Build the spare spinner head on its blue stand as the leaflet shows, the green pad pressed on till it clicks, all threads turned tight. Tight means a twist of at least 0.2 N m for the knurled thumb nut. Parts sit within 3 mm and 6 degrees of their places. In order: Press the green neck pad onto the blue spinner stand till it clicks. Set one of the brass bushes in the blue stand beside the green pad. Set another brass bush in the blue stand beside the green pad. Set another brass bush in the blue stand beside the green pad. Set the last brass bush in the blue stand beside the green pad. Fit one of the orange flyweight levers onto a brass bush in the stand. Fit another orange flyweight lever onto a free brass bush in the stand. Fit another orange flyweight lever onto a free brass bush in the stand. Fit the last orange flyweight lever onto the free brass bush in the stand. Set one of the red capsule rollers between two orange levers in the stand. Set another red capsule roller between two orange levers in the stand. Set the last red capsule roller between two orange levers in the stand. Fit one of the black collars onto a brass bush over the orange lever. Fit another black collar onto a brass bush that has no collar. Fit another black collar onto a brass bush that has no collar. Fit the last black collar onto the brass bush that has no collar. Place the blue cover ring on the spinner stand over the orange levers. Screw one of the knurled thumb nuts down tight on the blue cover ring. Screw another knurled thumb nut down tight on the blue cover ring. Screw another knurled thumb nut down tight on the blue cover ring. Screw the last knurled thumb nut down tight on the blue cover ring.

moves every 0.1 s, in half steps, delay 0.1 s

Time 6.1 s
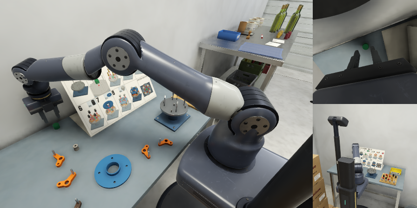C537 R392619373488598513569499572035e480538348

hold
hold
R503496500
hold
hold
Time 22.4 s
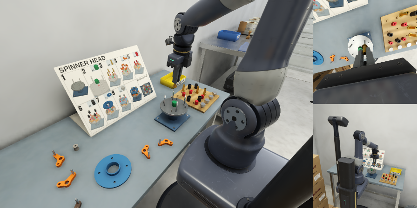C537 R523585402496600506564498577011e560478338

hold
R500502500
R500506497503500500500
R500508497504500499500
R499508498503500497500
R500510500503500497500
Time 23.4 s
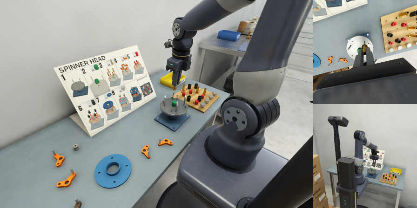C537 R523589401498600509564495577011e559478340

R501508502
R501506502
hold
R500500500
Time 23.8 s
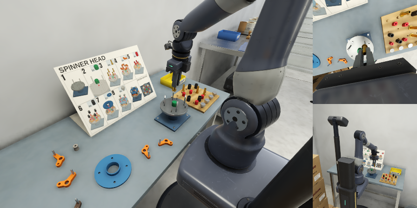C537 R523590401497600509564495577011e559478340

hold
hold
R501500502
hold
hold
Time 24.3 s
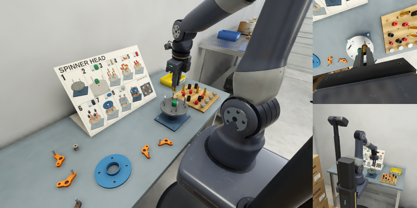C537 R523590401498600509564495577011e559478340

R500492500
R500486500
R500488500
hold
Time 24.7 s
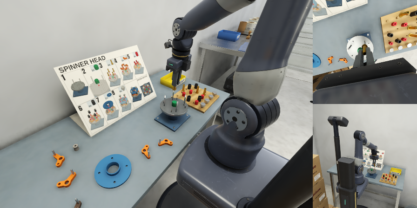C537 R523588401498600509564495577011e559478339

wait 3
R501500502
R501502502
R501504502502500499500
R502508499
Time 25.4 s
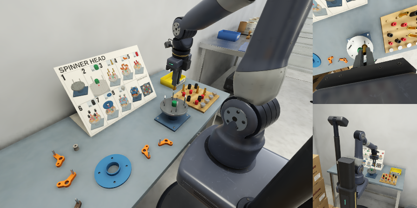C537 R523588401498600509564495577011e559478339

R502508499
R500508500
R500508500498500501500
R500506500
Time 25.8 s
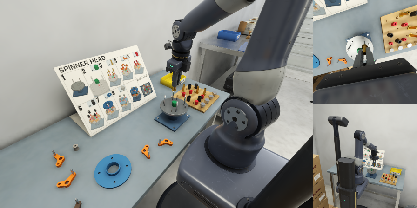C537 R523590401498600509564494577011e558478340

hold
R500508500
hold
R500500500500500500500
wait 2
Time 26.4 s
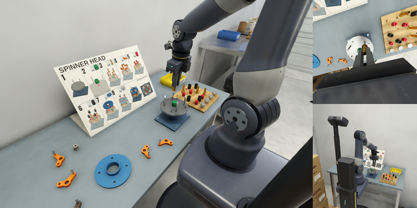C537 R523590401498600509564494577011e559478340

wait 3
R500492500
R500486500
R500488500
hold
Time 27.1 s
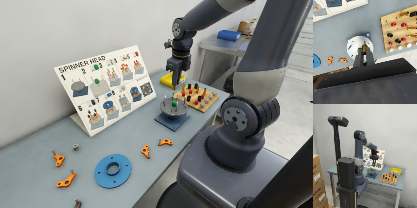C537 R523588401498600509564494577011e559478339

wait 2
R503500500
hold
R503500500
R501504502
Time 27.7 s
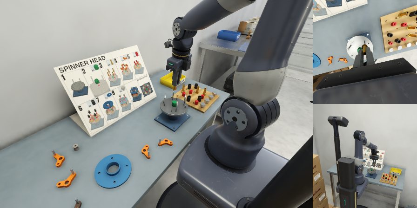C537 R523588401498600509564494577011e559478339

R500508500
R500510500
R500508500
R500508500
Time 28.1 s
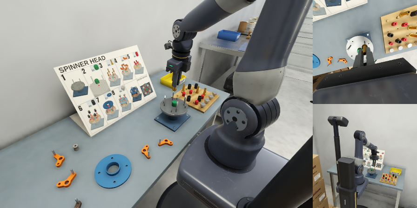C537 R523590401498600509564494577011e559478340

R500506500
R500500500
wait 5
R500498500
R500492500
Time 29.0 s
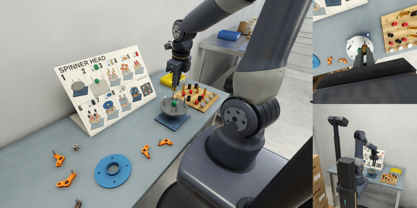C537 R523590401498600509564494577011e559478340

R500486500
R502488499
hold
hold
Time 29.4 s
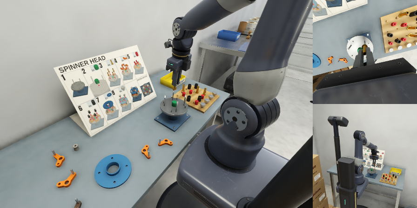C537 R523588401498600509564494577011e559478338

hold
R501500502
hold
R500502503
R500506503
R500508500
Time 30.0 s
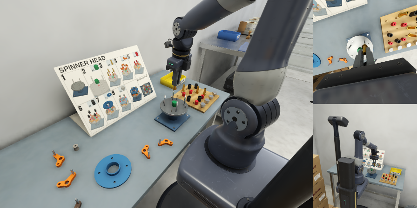C537 R523588401498600509564494577011e559478339

R500508497
R502508499
R501508502
R501508502
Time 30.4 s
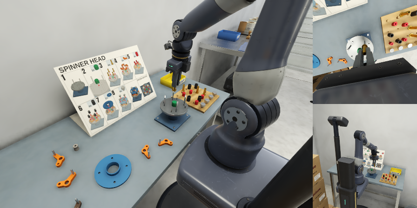C537 R523590401498600509564495577011e559478340

hold
R500500500
hold
hold
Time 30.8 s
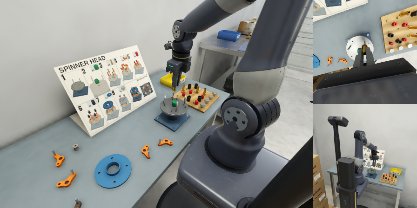C537 R523590401498600509564494577011e559478340

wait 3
R501492502
R501486502
R500488500
hold
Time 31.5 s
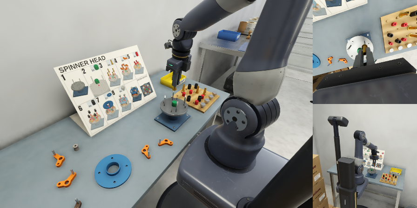C537 R523588401498600509564494577011e559478339

hold
hold
R501500502499500498500
R500502506495500497500
R496504508492500496500
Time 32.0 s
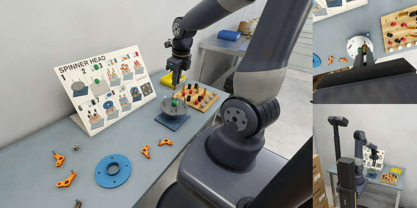C537 R523588401499600508564495577011e558478340

R498504510490500498500
R500504506493500498500
R500506503497500497500
R500510500
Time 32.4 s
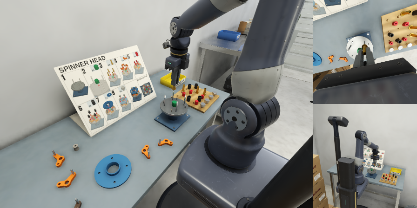C537 R522589403501600502564498577011e556479344

R500510500503500497500
R500510497
R500510497
R500510500
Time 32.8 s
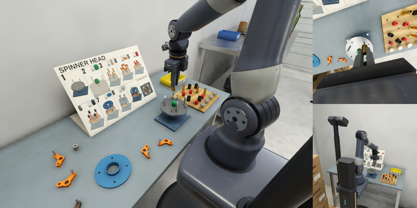C537 R522592403502600504564495577011e555479345

R500512500498500501500
R500508500
R500504500
hold
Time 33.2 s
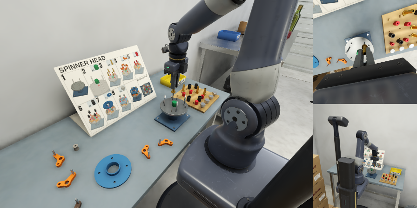C537 R522594403502600503564496577011e554479347

hold
hold
R500510500497500503500
R501520502495500504500
R501530502
